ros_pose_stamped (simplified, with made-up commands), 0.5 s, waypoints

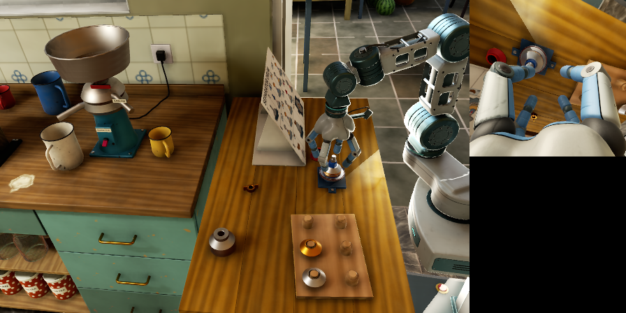R 417 -42 986, 0 0 -100, 35 94 0, 70, tips 0 -45 157, 45 0 157, 0 44 157, -45 0 158. Base. Camera 441 922 1769, 21 -75 -63, -97 -22 -7
pose: {position: {x: 0.4168, y: -0.0424, z: 0.9864}, orientation: {x: 0.176, y: 0.984, z: -0.001, w: 0.000}}
gripper: {position: 0.0701}
thumb: {thumb_x: 0.0000, thumb_y: -0.0446, thumb_z: 0.1570}
index: {index_x: 0.0447, index_y: 0.0000, index_z: 0.1575}
middle: {middle_x: 0.0000, middle_y: 0.0445, middle_z: 0.1572}
ring: {ring_x: -0.0450, ring_y: 0.0000, ring_z: 0.1578}
base: {forward: 0.0000, left: 0.0000, turn_left: 0.000}

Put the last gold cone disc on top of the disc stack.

pose: {position: {x: 0.4423, y: 0.1442, z: 0.9601}, orientation: {x: 0.190, y: 0.982, z: 0.000, w: 0.000}}
gripper: {position: 0.0707}
thumb: {thumb_x: 0.0000, thumb_y: -0.0451, thumb_z: 0.1569}
index: {index_x: 0.0454, index_y: 0.0000, index_z: 0.1574}
middle: {middle_x: 0.0000, middle_y: 0.0454, middle_z: 0.1572}
ring: {ring_x: -0.0459, ring_y: 0.0000, ring_z: 0.1578}
base: {forward: 0.0001, left: 0.0000, turn_left: 0.000}
